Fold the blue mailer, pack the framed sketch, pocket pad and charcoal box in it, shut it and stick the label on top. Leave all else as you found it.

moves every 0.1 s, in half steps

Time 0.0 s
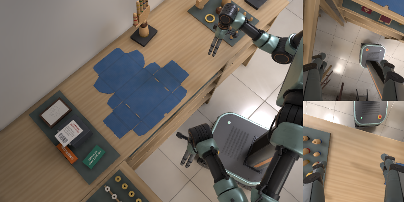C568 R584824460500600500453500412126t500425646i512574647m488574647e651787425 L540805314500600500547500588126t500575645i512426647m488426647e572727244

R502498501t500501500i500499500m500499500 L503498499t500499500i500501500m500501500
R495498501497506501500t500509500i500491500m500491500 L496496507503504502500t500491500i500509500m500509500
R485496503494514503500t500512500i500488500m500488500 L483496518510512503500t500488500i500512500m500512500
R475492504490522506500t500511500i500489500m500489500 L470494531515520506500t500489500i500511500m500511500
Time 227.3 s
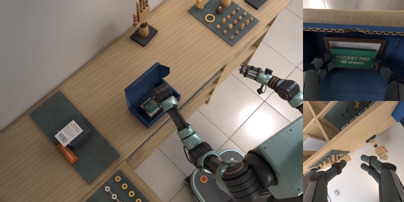C568 R613814417441540569421453460034t500474646i512525647m488525647e698799315 L499841382484597520426502432099t500559646i512438646m488447646e550799304

Lt500504500i500496500m500495500
Lt500508500i500492500m500487500
Lt500506500i500496500m500489500
Li500501500m500493500
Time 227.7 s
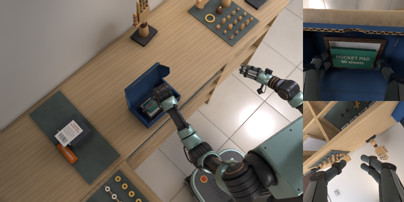C568 R613815417441540569421453460034t500474646i512525647m488525647e698799315 L499841382484597520426502432116t500566646i512432646m488435646e550799304

Li500503500
hold
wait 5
L501480498496498502500t500506500i500493500m500494500
L501458498495498501500t500513497i500485497m500486497
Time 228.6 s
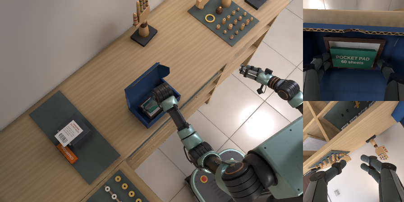C568 R613814417441540569421453460034t500474646i512525647m488525647e698799315 L499839382484597519427501432118t500568646i512433646m488433646e550799305

L501426498m500487497
L501404498t500508497
L497400494504492500500
L490408485507482500500
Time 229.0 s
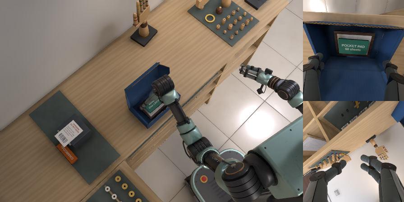C568 R613815417441540569421453460034t500474646i512525647m488525647e698799315 L499821382483597519429501430126t500580642i512420644m488421644e548796309

L487434471509474496500
L485462463510468494500
L484480456511464493500
L486488457511464493500
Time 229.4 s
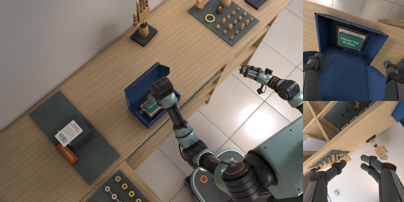C568 R613815417441540569421453460034t500474646i512525647m488525647e698799315 L495811375482596522446509416126t500581642i512420644m488420644e543797305

L489494456511464493500
L490498454511464493500
L492500454510464492500
L492500454510464492500
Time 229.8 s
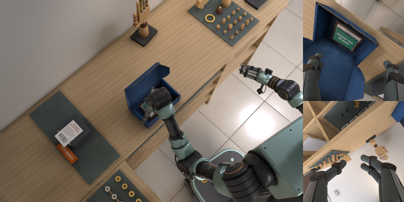C568 R613814417441540569421453460034t500474646i512525647m488525647e698799315 L493811366481595525471519406126t500581642i512420644m488420644e538799294

L494502455508462491500
L495504453506464490500
L495504453506464490500
L494504452503462490500
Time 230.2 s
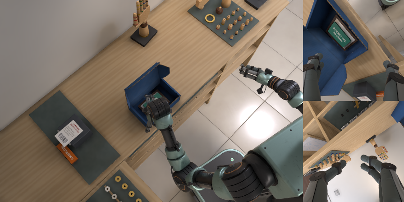C568 R613814417440540569421453460034t500474646i512525647m488525647e698799315 L492812356480595525499525403126t500581642i512420644m488420644e533800282

L491504453502462489500
L489504456502464489500
L483504458499464490500
L480506460496462491500
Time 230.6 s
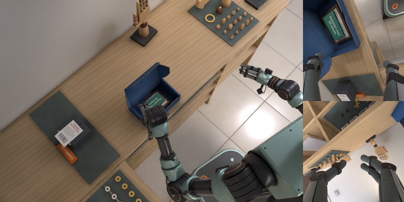C568 R613814417441540569421453460034t500474646i512525647m488525647e698799315 L489813346481596520528525407126t500581642i512420644m488420644e526797272

L473506463495462492500
L471504467497462494500
L469502470496462495500
L465504472496462495500
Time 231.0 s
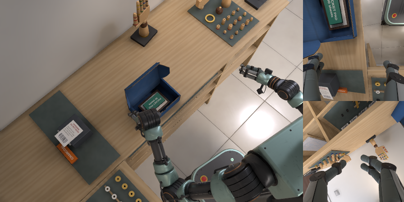C568 R613814417441540569421453460034t500474646i512525647m488525647e698799315 L482815339482598511554520418126t500581642i512420644m488420644e520794267

L463504476498462496500
L464502479497462498500
L465502481498462499500
L465504484498462499500
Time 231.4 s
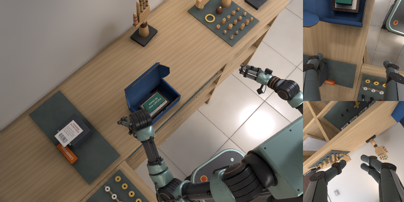C568 R613814417441540569421453460034t500474646i512525647m488525647e698799315 L474816334482598504576517437126t500581642i512420644m488420644e516790266

L467504485498462499500
L469504486498462499500
L470502487500462500500
L470502487500462500500
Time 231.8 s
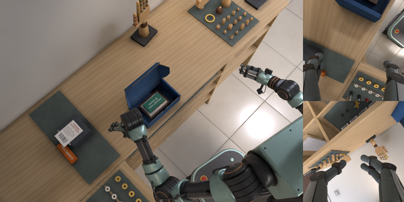C568 R613814417441540569421453460034t500474646i512525647m488525647e698799315 L467817331483599498591515461126t500581642i512420644m488420644e513788268

L472504488500462500500
L474504489500462500500
L474504489500462500500
L475504487500462500500
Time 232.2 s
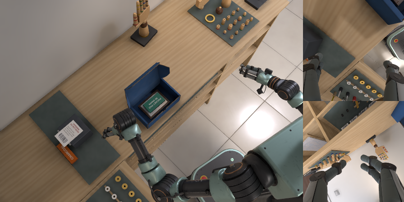C568 R613814417441540569421453460034t500474646i512525647m488525647e698799315 L462818329484599494598514484126t500581642i512420644m488420644e511786270

L477504488500462500500
L479502488500462500500
L479502488500462500500
L479502485500462500500
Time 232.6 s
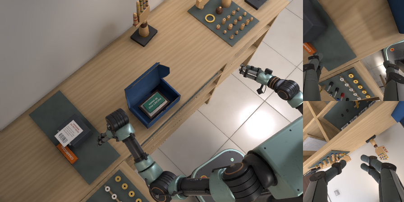C568 R613814417441540569421453460034t500474646i512525647m488525647e698799315 L456820326488599489598514516126t500581642i512420644m488420644e509784272

L479502485499462502500
L480502483499462502500
L481500484500462500500
L481498482500462500500
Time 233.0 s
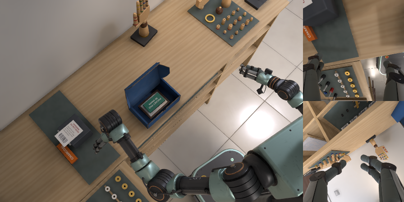C568 R613814417441540569421453460034t500474646i512525647m488525647e698799315 L451820323491599486589514544126t500581642i512420644m488420644e507782274

L482496480500462500500
L482496480500462500500
L482496480500462500500
L483496478502462501500
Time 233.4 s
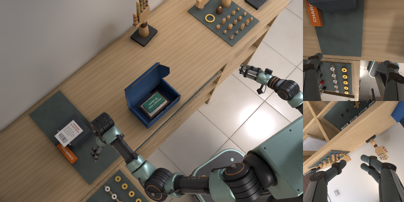C568 R613814417441540569421453460034t500474646i512525647m488525647e698799315 L446820319496599484573514567126t500581642i512420644m488420644e504779274

L482494475503462499500
L482494475503462499500
L482494475502462501500
L484494476502462501500
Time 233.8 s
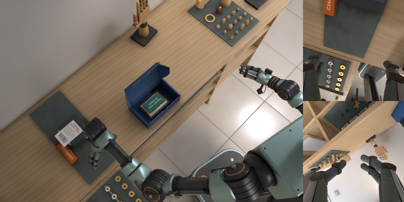C568 R613814417441540569421453460034t500474646i512525647m488525647e698799315 L442820314501599485551512585126t500581642i512420644m488420644e502775272

L484494476503462499500
L483494478503462499500
L484496476503462499500
L482496475502462501500
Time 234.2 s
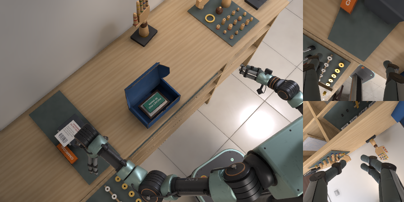C568 R613814417441540569421453460034t500474646i512525647m488525647e698799315 L438819309506599488524510597126t500581642i512420644m488420644e499772271

L484496476503464502500
L483496478504462500500
L484496476504462500500
L484496476503462499500
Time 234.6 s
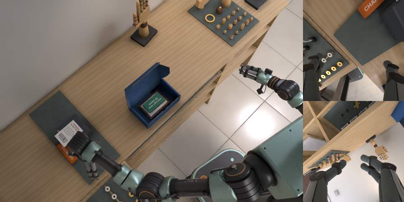C568 R613814417441540569421453460034t500474646i512525647m488525647e698799315 L434819304508599493496508600126t500581642i512420644m488420644e497769268

L484498476503462499500
L484498479504462500500
L484498479503462502500
L485498477503462502500
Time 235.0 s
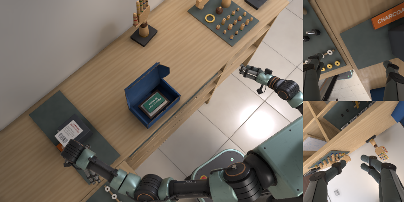C568 R613814417441540569421453460034t500474646i512525647m488525647e698799315 L430819300510599498468505595126t500581642i512420644m488420644e496766266

L485498477504462500500
L484498476504462500500
L485500477504462500500
L487500478504462500500
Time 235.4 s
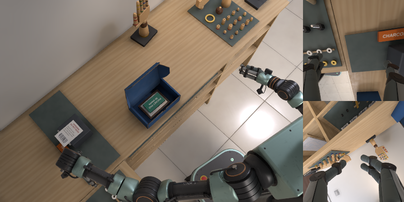C568 R613814417441540569421453460034t500474646i512525647m488525647e698799315 L426820295510599504442502582126t500581642i512420644m488420644e495763264

L488498481503468499500
L492498486503476499500
L498498492
L500498496502496501500
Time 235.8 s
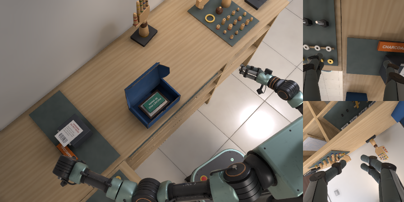C568 R613814417441540569421453460034t500474646i512525647m488525647e698799315 L424820292509599507428501570126t500581642i512420644m488420644e494762263

hold
L503496499
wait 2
L504496500
hold
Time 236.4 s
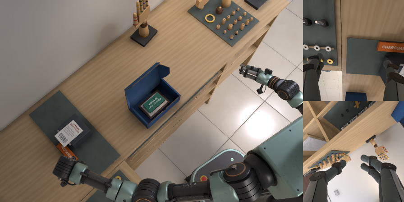C568 R613814417441540569421453460034t500474646i512525647m488525647e698799315 L424820292509599508428501570126t500581642i512420644m488420644e494762262

L504496500
hold
hold
hold
B503502500
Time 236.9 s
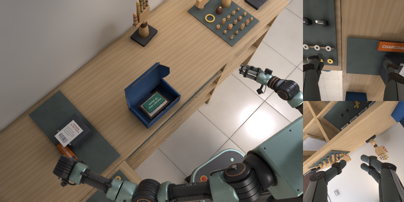C568 R613814417441540569421453460034t500474646i512525647m488525647e698799315 L424820293509599508428501570126t500581642i512420644m488420644e494762262

B513508500
B526516499
L495504504498500499500 B538523499
B546527499
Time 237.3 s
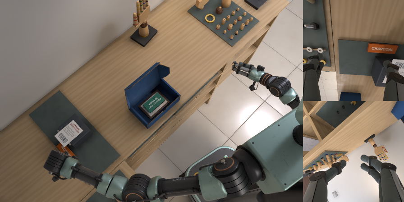C568 R601814423441540570421453460034t500474646i512525647m488525647e688799320 L412819299509599508428501570126t500581642i512420644m488420644e484762267

B549529499
B548529499
B542526499
B532520499
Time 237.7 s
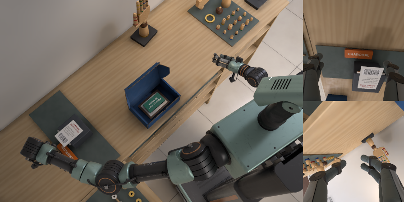C568 R579815434441541570421453461034t500474646i512525647m488525647e667799331 L390820311510599507429502570126t500581642i512420644m488420644e463762278

B519512499
hold
hold
hold
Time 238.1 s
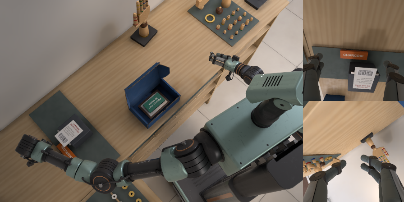C568 R578814434441540570421453461034t500474646i512525647m488525647e663799333 L388819311509599507429501570126t500581642i512420644m488420644e457762280

hold
hold
hold
hold
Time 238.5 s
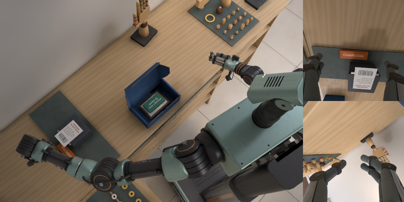C568 R577815435441541570421453461034t500474646i512525647m488525647e662800333 L387820312509599507429502570126t500581642i512420644m488420644e458762281

hold
hold
L504496498
L501490498
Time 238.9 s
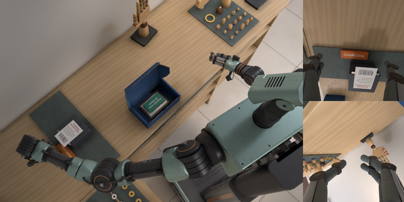C568 R577814435441540570421453461034t500474646i512525647m488525647e662799333 L388819312509599507429501570126t500581642i512420644m488420644e457762281

L496466495
L494456494503500499500
L499484497504502500500
L507530504
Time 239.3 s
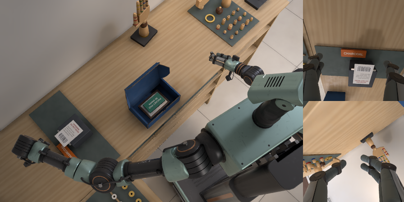C568 R577814435441540570421453461034t500474646i512525647m488525647e662799333 L387816311509599509429500571126t500581642i512420644m488420644e456759281

L513572513
L518588517501500498500
L516576512
L512548507
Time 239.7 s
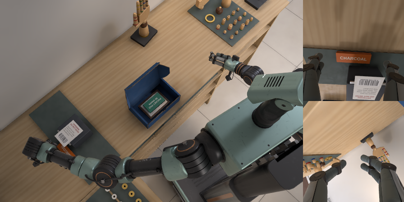C568 R577814435441541570421453461034t500474646i512525647m488525647e662799333 L389832314510599510429500571126t500581642i512420644m488420644e459765284

L508522502
hold
hold
hold
hold
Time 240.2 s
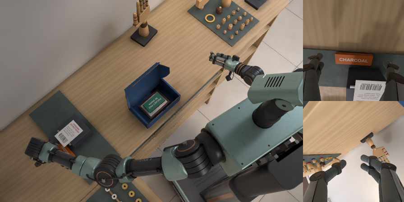C568 R577814435441540570421453461034t500474646i512525647m488525647e662799333 L390834314510599510429500571126t500581642i512420644m488420644e459766285

L506510506
L510524511500502500500t500494503i500506503m500505502
L515534514t500495502i500504501m500503501
L516534512t500492503i500506502m500505502
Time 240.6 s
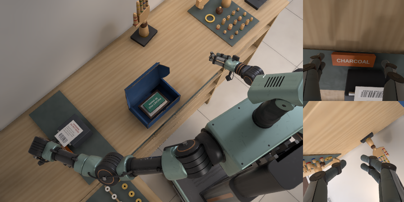C568 R577814435441541570421453461034t500474646i512525647m488525647e662799333 L391840317510599510430500571126t500576644i512424645m488423645e460767287

L514528508t500501500i500501500m500499499
L510518506t500498501i500503502m500502501
L505508503t500500501i500500501m500502502
Lt500499501m500502502
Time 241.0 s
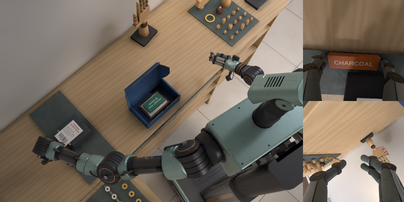C568 R577814435441540570421453461034t500474646i512525647m488525647e662799333 L393844318510599510430500571126t500575645i512426646m488425646e461769288

hold
L504496500t500496500i500504500m500503500
Lt500488500i500513500m500511500
Lm500512500
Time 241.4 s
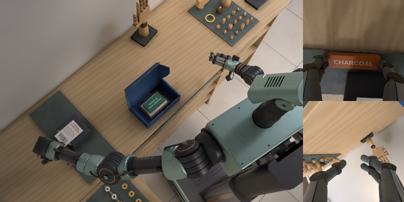C568 R577814435441540570421453461034t500474646i512525647m488525647e662799333 L393844318510599510430500571118t500568646i512433647m488433647e461769288

Lt500497500i500500501m500501500
Lt500497502i500501502m500500501
Lt500492504i500506503m500504503
Lt500491503i500508502m500508503
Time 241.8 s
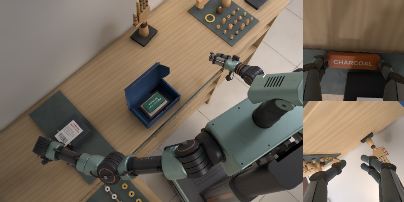C568 R577814435441540570421453461034t500474646i512525647m488525647e662799333 L393844318510599510430500571117t500566647i512433648m488433647e461769288

Lt500490502i500509502m500509502
hold
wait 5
L499488495
L493478489
